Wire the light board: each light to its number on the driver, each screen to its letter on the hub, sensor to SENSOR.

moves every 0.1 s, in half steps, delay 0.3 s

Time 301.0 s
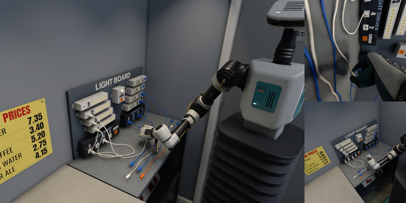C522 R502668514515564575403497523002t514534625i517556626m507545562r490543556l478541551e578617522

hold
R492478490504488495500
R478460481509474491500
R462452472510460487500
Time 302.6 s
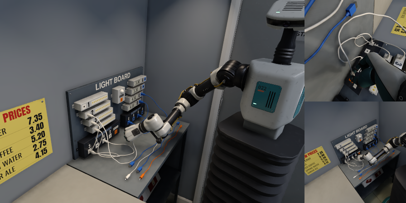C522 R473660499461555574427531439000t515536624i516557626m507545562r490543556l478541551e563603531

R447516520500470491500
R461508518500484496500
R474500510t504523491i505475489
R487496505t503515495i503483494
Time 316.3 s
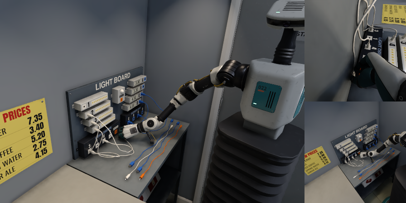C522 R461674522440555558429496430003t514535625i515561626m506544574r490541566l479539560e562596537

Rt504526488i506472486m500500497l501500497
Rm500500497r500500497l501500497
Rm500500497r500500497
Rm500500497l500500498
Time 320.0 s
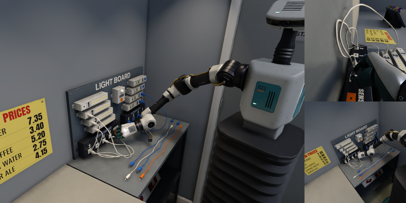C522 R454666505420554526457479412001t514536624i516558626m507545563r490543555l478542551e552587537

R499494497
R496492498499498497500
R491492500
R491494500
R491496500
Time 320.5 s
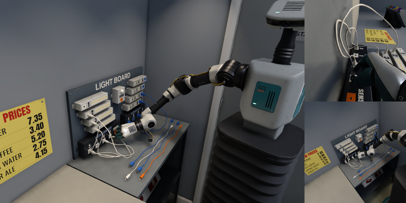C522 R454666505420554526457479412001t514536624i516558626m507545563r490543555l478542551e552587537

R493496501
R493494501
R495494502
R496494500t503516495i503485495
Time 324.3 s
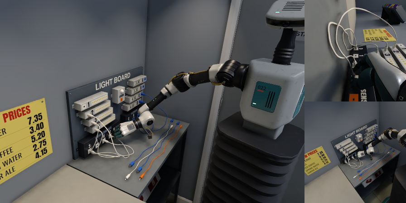C522 R454666505424562518458474413007t515531624i515564625m507542572r490541564l478540557e549583537

Rt500499500i501495500
Rt500506498i501495498
R501496498t501518493i503483493m500500497r500500497l500501498
R497496501t503530486i505474486l501500497
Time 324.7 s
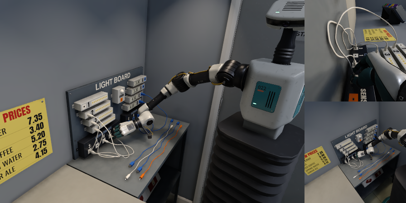C522 R453666505424562518458474413001t515535625i516559626m506543574r490540566l479539560e549583537

R497494501t503532484i505471484m501500497r500500497l501501497
Rt502525489i504477489m501500497r500500497l501501497
R495494502t501519492i503482492m500500497r500500497
R491494505t500515494i502485494m500500497r500500497l500500498
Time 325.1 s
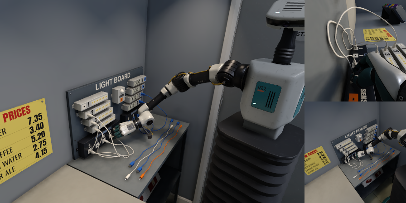C522 R454666505424562518458474413000t517538623i517555624m506543572r490540564l479539558e549583537

R488494508t500511497i502490497m500500497r500501498l500501498
R483494508t499505499i501496499m500500499l500500499
R482496512m500500501r500501501l500500501
R479498513
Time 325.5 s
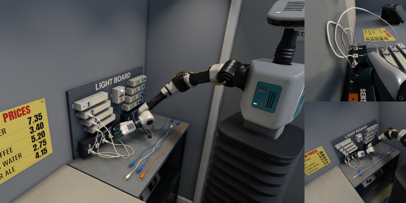C522 R454666505424563518458474413000t517538623i516555624m506544569r490540561l479540555e549582537

R482498512m500500502r500500502l500499502
hold
hold
R486498507m500500501r500500501
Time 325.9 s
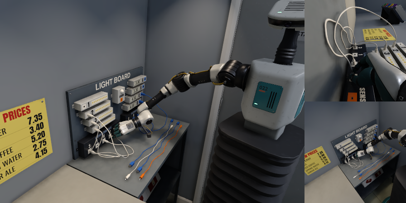C522 R452666506424563517459474413000t518537624i517557625m507544568r490541561l479540555e548583536

Ri501491497
R493498501t497506498i501492497
R505496498t501503499i500497499
R511496494t502500499i500502500m500500499r500500499
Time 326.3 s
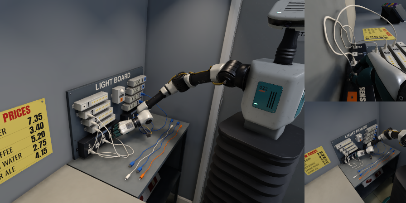C522 R451665507424563518458474413000t520537624i516560626m507544570r490541562l478539556e548583536

R511496494t502498499i500503500
R510496493t502496500i500505500
R510492493t498492501i499506500m500500502r500500502l500500502
R513486491t497493501i499504500
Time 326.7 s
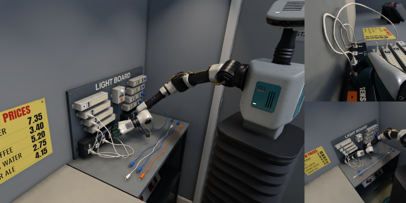C522 R451666507424562518458474413001t519536624i516561626m507544570r490541562l478539556e548582536

R523478488499498502500t496496500m500499503r500499503
R532470483t497498500m500500502r500500502l500500502
R542462479i500499500m500500502r500500502
R543460478r500500501l501500501
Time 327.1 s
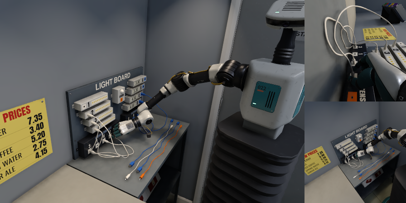C522 R452665506424562518458474413011t518529624i516567626m507544571r490541563l478539557e548581537

R532472483
hold
R502494496500502500500
hold
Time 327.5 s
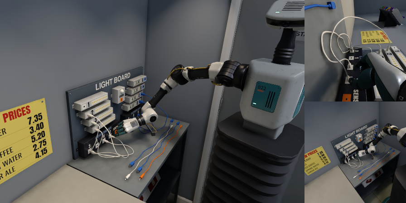C522 R459659503423562517459474413013t516527624i516566626m507543573r490541566l478539559e545570539

hold
hold
hold
R511496490502506501500i499501500
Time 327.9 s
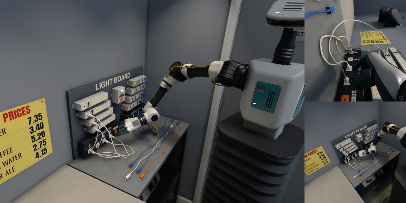C522 R461658502424562518458474413013t516527624i516566626m507543574r490541566l479539559e543568538

R520498480504514502500
R531498470504522502500
R535496465504524500500
R539494463505526498500
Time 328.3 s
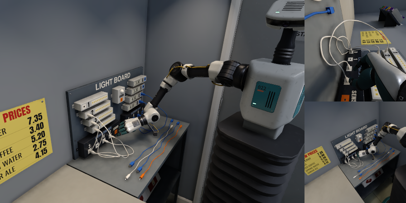C522 R462659501424562520456474414013t516527624i515567626m507543574r490541566l479539559e544568539

R537492462508528497500
R535490461509530495500
R532488457510530493500
R532484453512530488500
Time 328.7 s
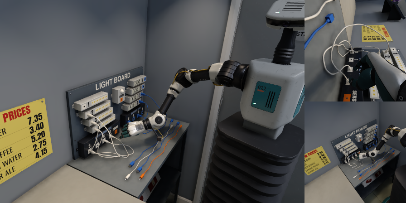C522 R468658496429562534442477422013t516527624i515567626m507543574r490541566l479539559e553577542

R531482450514530484500
R527480449514528482500
R521482457512524483500
R513488471
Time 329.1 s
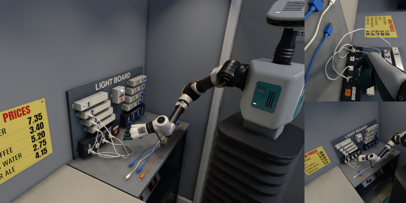C522 R475656488442563552426485435013t516527624i515567626m507543574r490541566l479539559e567597538

R505494489504504495500
hold
hold
hold
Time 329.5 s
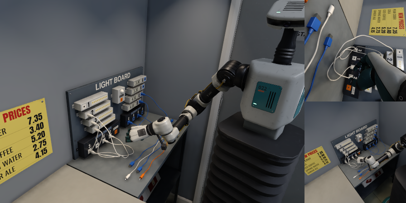C522 R479654481456565562417496444013t516527624i515567626m507543574r490541566l479539559e573614525

hold
hold
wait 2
B500500497
B500502489
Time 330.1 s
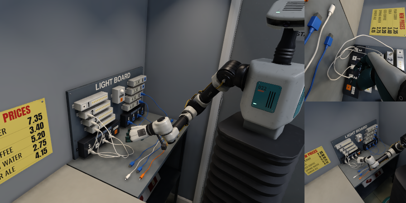C522 R479654482456564562417497444013t516527624i515567626m507543574r490541566l479539559e573614524

B501504477
B502507464
R502496496 B502509451
B502511442
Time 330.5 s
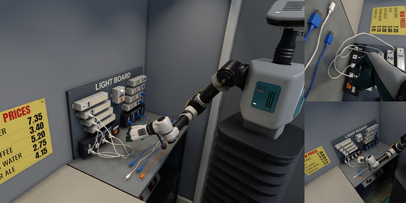C522 R480654484457564563416497446013t516527624i515567626m507543574r490541566l479539559e574614525

B503512434
B504513427
B504514422
B503515419
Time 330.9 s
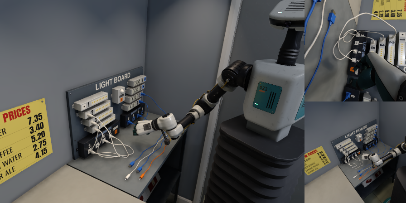C522 R490654502467564569409497459013t516527624i515567626m507543574r490541566l479539559e587614528

B503515420
B504514420
B504513425
B503512431
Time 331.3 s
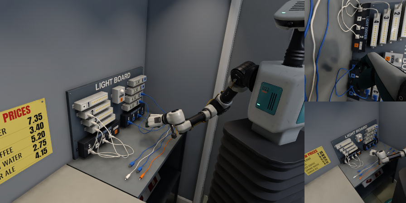C522 R509654526483564575402497480013t516527624i515567626m507543574r490541566l479539559e609614530

B502511439
B502510448
B502508460
B501505472
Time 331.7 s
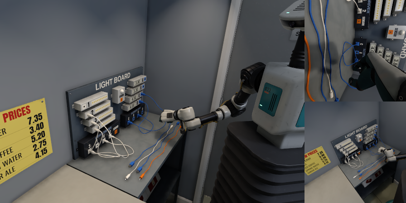C522 R532654544499564577400497501013t516527624i515567626m507543574r490541566l479539559e631614527

B501502484
hold
hold
hold
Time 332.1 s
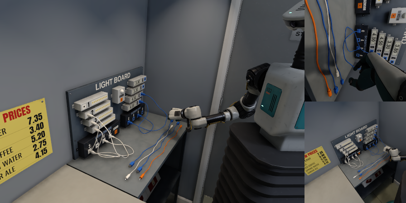C522 R545654551507564576401497512013t516527624i515567626m507543574r490541566l479539559e643614523

hold
hold
hold
hold
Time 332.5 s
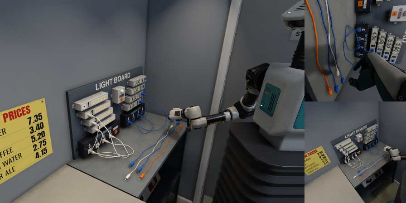C522 R545654552507564576401497512013t516527624i515567626m507543574r490541566l479539559e643614522

hold
R506506516500504500500
R515514535500510500500
R526524560500518500500
R533528574500520500500
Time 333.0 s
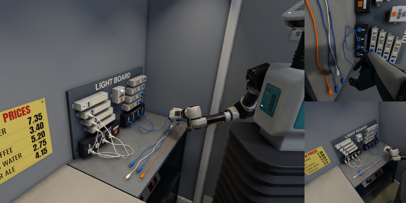C522 R545654551507564576401497512013t516527624i515567626m507543574r490541566l479539559e643614522

R537534583500522500500
R531534582502522501500
R507528571502518501500
R480522559500514500500
